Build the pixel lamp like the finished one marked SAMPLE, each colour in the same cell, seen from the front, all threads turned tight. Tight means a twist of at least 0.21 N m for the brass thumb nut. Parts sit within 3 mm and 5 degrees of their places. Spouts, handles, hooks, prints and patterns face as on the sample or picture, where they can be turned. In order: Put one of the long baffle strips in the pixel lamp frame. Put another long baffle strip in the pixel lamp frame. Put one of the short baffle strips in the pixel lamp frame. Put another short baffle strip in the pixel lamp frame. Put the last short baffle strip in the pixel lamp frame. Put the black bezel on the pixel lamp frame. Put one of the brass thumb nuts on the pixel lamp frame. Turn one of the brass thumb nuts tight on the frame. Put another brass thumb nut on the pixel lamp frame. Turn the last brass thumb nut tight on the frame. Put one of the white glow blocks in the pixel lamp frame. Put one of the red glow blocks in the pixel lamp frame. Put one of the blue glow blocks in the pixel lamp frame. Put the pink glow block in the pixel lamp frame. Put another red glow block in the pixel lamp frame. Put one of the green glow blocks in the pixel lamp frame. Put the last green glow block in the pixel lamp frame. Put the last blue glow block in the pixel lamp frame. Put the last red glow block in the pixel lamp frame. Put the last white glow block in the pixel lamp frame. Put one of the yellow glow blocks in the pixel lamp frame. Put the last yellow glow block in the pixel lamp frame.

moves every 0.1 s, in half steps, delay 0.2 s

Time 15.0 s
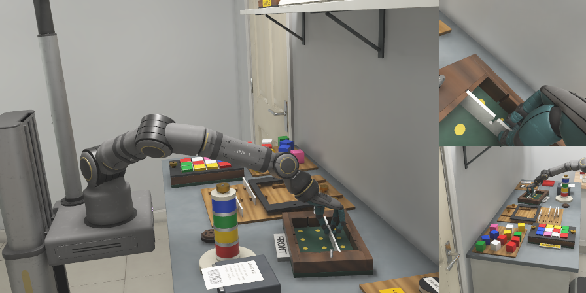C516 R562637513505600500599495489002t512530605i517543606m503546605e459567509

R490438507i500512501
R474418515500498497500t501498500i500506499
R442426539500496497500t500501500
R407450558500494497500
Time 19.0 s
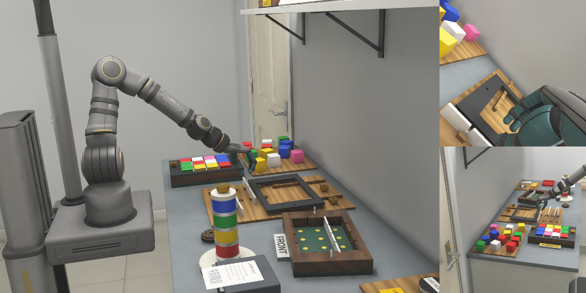C516 R513625601520598502597480515013t513527605i517553605m503552605e418537581

hold
hold
hold
hold
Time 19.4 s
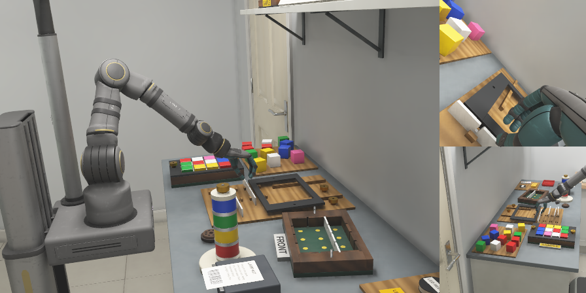C516 R513629601520598503597480516013t513527605i517553605m503552605e419539584

R501496498
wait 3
R503512500i500499500
R503526500
R503536500
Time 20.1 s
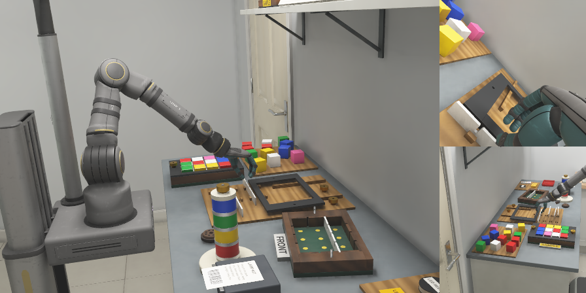C516 R513628602520598503597480516013t513527605i517553605m503552605e419539583

R502536497
R501530498
R500522497
R501514498
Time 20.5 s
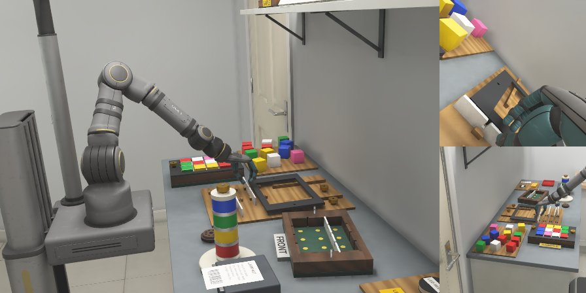C516 R514634602520598503597480516013t513527605i517552605m503552605e420542588

hold
hold
hold
Rt500504500i500497500m500497500
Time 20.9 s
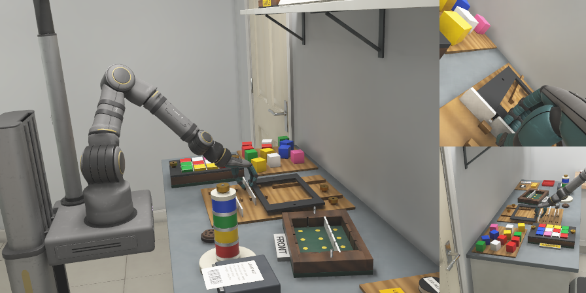C516 R514637602520598503597480516013t513527605i517552605m503552605e421544590

Rt500506500i500495500m500494500
Ri500494500
Rt500506500i500494500m500494500
Rt500506500i500494500m500494500
Rt500503499i500498499m500499499
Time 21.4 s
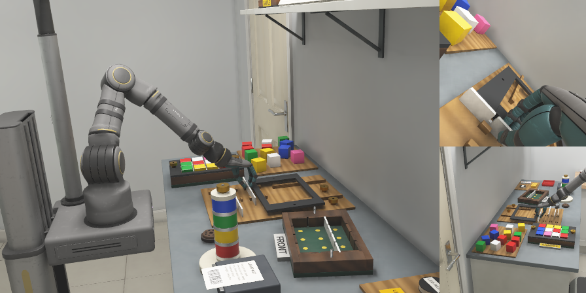C516 R514637602520598503597480516004t513531605i517548606m503548606e421544590

Rt501508497i500496498m501498498
Rt501510496i500495497
Rt501510496m501496498
Ri500493498
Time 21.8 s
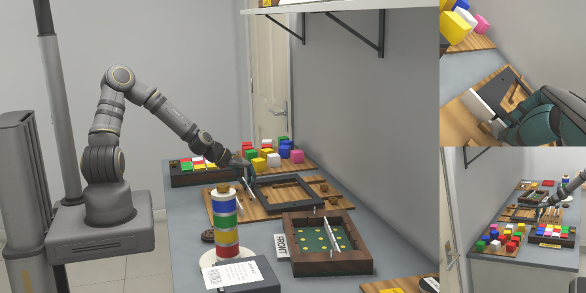C516 R514637602520598503597480516001t513532605i517545606m503546606e421544590

R501496498
R501484498
R501464498
R500436497
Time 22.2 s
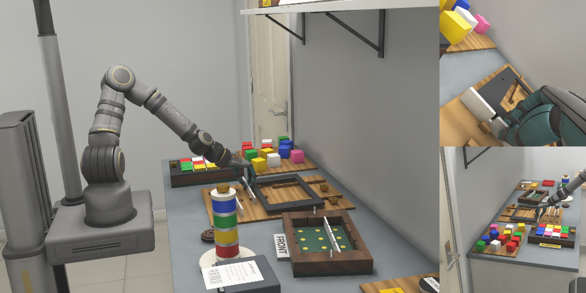C516 R514637602520598503597480516000t513533605i518545606m504546605e421544590

R498414489
R494410454500504500500
R493422412500506500500
R487454376498508499500
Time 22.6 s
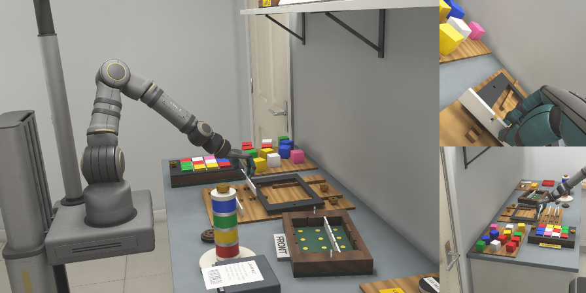C516 R514627601520598503597479516000t513533605i518545606m504545605e418538582

R487480359497508500500
R495496352497508500500
R507500349497510500500
R526500350497510500500
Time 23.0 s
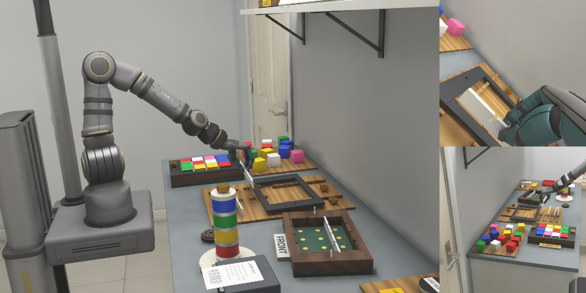C516 R511617583521598502597479512000t513533605i518545606m504545605e414531566

R544498353497510500500
R562498359497510500500
R573498367497510500500
R571498391
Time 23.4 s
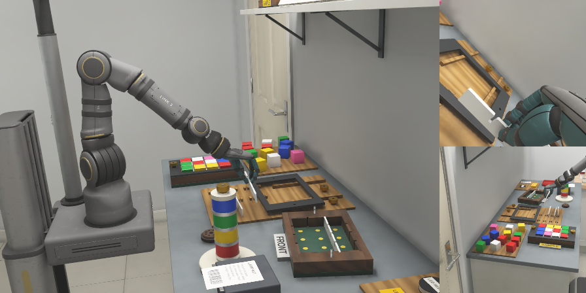C516 R515617557521598500598479507000t513533605i518545606m504545605e418529552

R565498416497506500500t502510497
R558494431498504499500e533530395
R564492433498504499500e529544383
R581488413500506497500e535564372
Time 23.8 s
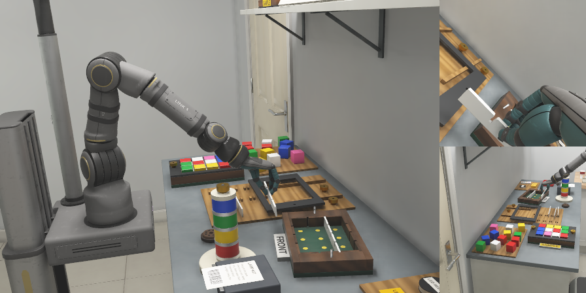C516 R527618537520598497598480503000t513533605i518545606m504545605e428531537

R590500405500506497500e549576390
R589522406498506499500e557578416
R570540425498506499500e556568447
R544550458
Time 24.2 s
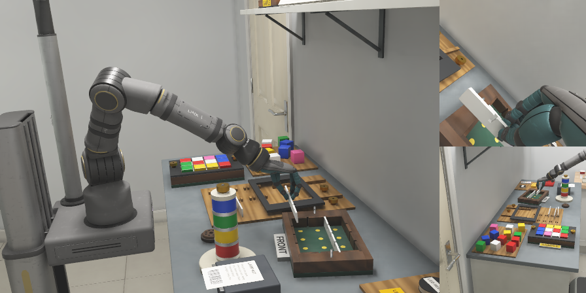C516 R540617523520598496598480500000t514533605i518545606m504545605e435541516

R517546483
R504528498
hold
hold
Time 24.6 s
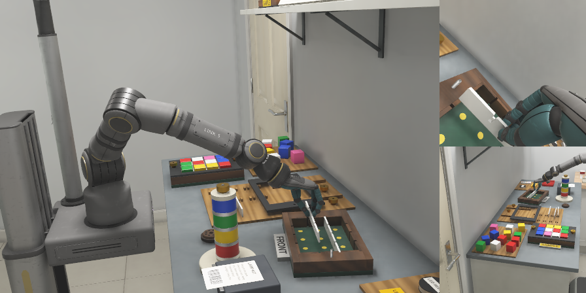C516 R549625513520598495598479497000t514533605i518545606m504545605e443551509

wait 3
R502500501
hold
hold
R500500500
